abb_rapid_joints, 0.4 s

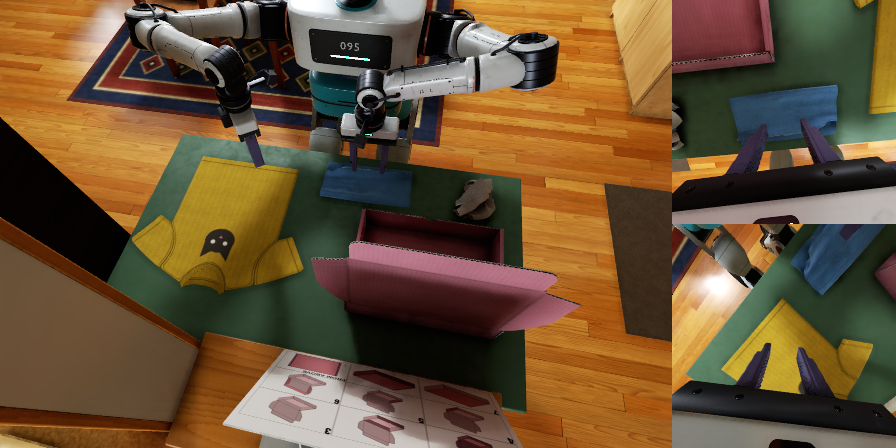R joints 114 45 -94 108 -70 97 -61, 410 -190 152, 0 0 -100, 82 57 0, 48. L joints 119 29 -107 119 112 -77 87, 346 87 81, -1 0 -100, 6 -100 0, 61. Torso joints 206. Base. Camera 968 180 903, -46 -15 -87, -22 97 -5
T_ROB_R: MoveAbsJ [114.1,45.4,-93.5,108.5,-69.6,97.5,-61.0], vmax, fine, tool0;
T_ROB_R: g_MoveTo 48.2;
T_ROB_L: MoveAbsJ [119.2,29.4,-106.9,119.4,112.0,-76.8,87.0], vmax, fine, tool0;
T_ROB_L: g_MoveTo 60.8;
Set_torso [206.0];
Set_base [0.0,0.0,0.0];

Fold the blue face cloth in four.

T_ROB_R: MoveAbsJ [114.1,45.4,-93.5,108.5,-69.6,97.5,-60.9], vmax, fine, tool0;
T_ROB_L: MoveAbsJ [118.7,29.2,-107.4,119.6,111.1,-76.3,87.5], vmax, fine, tool0;
